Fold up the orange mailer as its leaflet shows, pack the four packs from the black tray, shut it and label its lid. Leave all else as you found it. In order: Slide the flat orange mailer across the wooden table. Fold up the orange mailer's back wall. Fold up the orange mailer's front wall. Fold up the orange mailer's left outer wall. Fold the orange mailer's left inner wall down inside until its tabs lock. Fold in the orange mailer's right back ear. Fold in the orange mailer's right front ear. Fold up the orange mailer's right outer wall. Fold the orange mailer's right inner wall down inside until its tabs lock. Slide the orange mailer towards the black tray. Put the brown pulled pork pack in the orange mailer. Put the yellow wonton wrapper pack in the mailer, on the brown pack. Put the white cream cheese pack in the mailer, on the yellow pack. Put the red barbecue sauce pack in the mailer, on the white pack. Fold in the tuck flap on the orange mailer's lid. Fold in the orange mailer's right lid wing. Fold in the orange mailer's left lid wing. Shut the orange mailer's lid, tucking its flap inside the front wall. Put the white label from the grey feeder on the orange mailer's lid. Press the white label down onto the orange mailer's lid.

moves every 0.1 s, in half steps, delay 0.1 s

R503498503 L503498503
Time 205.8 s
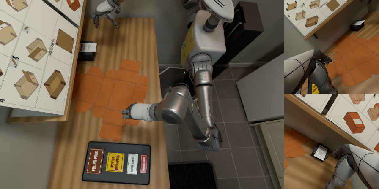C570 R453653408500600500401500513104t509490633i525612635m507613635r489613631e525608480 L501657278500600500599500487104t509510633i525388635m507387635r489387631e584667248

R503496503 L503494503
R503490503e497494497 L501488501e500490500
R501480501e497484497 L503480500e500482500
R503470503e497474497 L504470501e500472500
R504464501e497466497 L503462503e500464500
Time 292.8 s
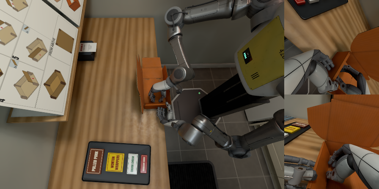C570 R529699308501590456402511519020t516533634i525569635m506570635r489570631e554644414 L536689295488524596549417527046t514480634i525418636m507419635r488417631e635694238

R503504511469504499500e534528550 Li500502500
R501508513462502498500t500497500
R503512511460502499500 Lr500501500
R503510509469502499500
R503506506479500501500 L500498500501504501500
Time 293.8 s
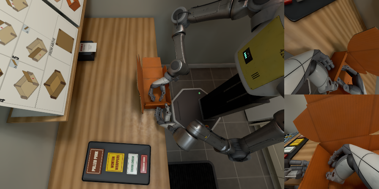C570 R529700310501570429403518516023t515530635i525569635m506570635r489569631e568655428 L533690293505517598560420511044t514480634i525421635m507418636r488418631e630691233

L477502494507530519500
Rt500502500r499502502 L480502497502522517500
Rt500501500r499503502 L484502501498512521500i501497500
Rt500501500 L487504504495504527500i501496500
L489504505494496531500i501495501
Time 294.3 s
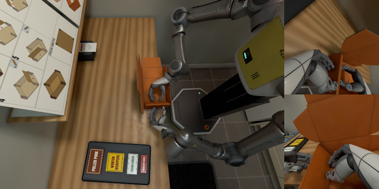C570 R529700310501570429403518516022t515532635i525569635m506570635r489568631e568655428 L528691292519519596574433498044t514480634i524422635m507418636r488418631e624689230

Rr499504501 L489504505492492535500i501494501
Rt500501499 L490504507492488535500t500501500i501494501m500499500r500499500
L489504505495484532500i501494500
Rr499504502 L487504504497480531500t500502500i501494500m500498500r500498500
L486502503497478528500
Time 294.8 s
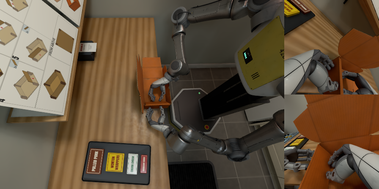C570 R529700310501570429403518516021t516533634i525569635m506570635r489569631e568655428 L524693292501528596590458511051t513482634i525414635m507417636r488417631e632693237

L486500500495478524500t500501500i500499500m500498500r500497500
L489500500497484517500t500501500i499500500m500497500r500497500
Rt500499501r499504502 L491500503498490510500t500502500m500497500r500497500
L493500504500494506500t500503500i500498500m500496500r500496500
L493500504501496504500t500501500r500497500
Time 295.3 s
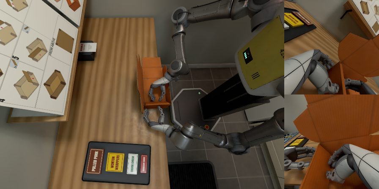C570 R529700310501570429403518516020t516533634i525569635m506570635r488569631e568655428 L520693291487529595593471522060t512489634i525413635m507413636r488412631e637695243

Rr499505502 L493498504501498504500t500502500i500496500m500496500r500495500
Rt500498500 L496498504499500504500t500499500r500497500
Rr500505502 L496498504499500504500t500502500i500495500m500495500r500495500
L496498504499500504500t500499500i500497500m500497500r500498500
Rr500506502 L496498504499502504500t500502500i500496500m500495500r500496500
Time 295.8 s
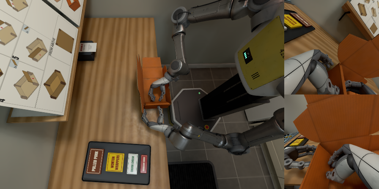C570 R529700310501570429403518516021t516532634i525569635m506570635r489569631e568655428 L518693291487528595595475520071t511494634i525407635m507407636r488406631e636695242

L494498506501506504500i500498500m500498500
L491498508501514504500t500502500i500496500m500496500r500496500
L491500511501522504500i500498500m500498500e461486471
Rr499506502 L493500515501528501500t500501501i500498500m500498500
L494500517501532501500
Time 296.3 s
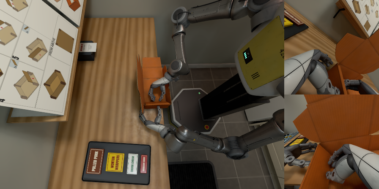C570 R529700310501570429403518516021t515532634i525569635m506570635r489569631e568655428 L517693293502527596598478504078t511497634i525403636m507402636r488402631e628692236

Rr499507502 L495498515500532500500
L497498514500528500500
hold
L501498504499504501500t500502499
Lt500496500i500503500m500502499
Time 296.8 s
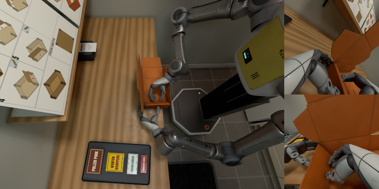C570 R529700310501570429403518516022t515532634i525569635m506570635r489569631e568655428 L516692295520526594597479485080t511498634i525402636m507402636r488402631e618687231

Lt500488500i499507500m500504499
R503504500503498497500t500498500i500501500m500501500r499509502 L501498501500500500500t500486500i499508500m500505499r500506500
R500498503514494497500 L500498503500502503500t500490500
R500492506526490498500t499496500i500503500m500502500r499510502e452444485 L499498504499504504500t500495500i500505500m500504500r500508500
R500486508530488496500m500502500r499509501e445430481 L500498506498504507500t500498500i500504500m500505501r500507500
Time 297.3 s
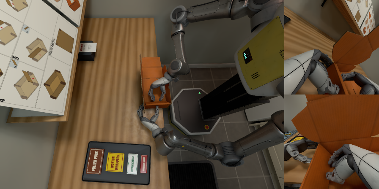C570 R529700310505576435403518514025t515530634i525571635m506571635r488576633e563650427 L516692296522527594597480483066t512490634i524408635m507407635r488408631e617687230

R503480511531488498500t499496500i500503500m500502500r500504500 L500496503498504507500t500498500
R505474511533486499500t499497500i500504500m500503500r501498499 L501496504498504507500t499501500i500499500m500499500r500499500
R507472510533486499500t500499500r501495499 L501496504497504506500t499506500i500494500m500493500r500491500
R505470509531488501500t500497500i500506500m500505500r500499499 L501498504497504506500t499508500i500491500m500491500r500488500
R507472507530488502500t500499500i500504500m500503500r500500499 L500498503499504504500t500501500i500498500m500499500r500496500
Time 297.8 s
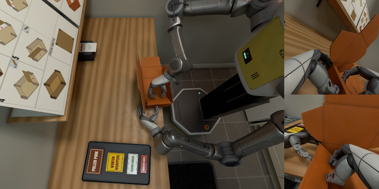C570 R530695314511590459402516508034t514526634i525576635m506575635r489577632e552634421 L516692296524530592597486479075t511494634i524404636m507403635r488404631e615686230

R507472504527490502500t499496500i500507500m500505500r500504500e467442465 L500498503500504506500t500502500i500498500m500499500r500498500
R508470503527492502500t500498500i500504500m500502500r500502500 Lt500503500i500497500m500498500r500497500
R508472500523492500500t499495500i500506500m500505500r500505500 L501498501500502503500
R509472497518492502500t500498500i500503500m500502500r500502500 L501498501499502501500
R507472499516494502500t499495500i500504500m500504500r500505500
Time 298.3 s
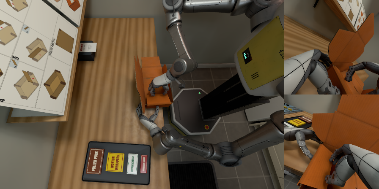C570 R531688315512597479401513504046t514521634i525585635m506582635r489582631e545622413 L516692297526531591597488477081t511498634i524400636m507401635r488400631e614686230

R507474499516494502500t500497500i500499500m500502500r500502500
R509478497511494500500t499495500i500502500m500505500r500505500
R509484497508496500500t500498500i500499500m500502500r500502500
R508490500t499496500i500504500m500504500r500504500
R510496502t500498500i500501500m500501500r500501500 Lt500500499
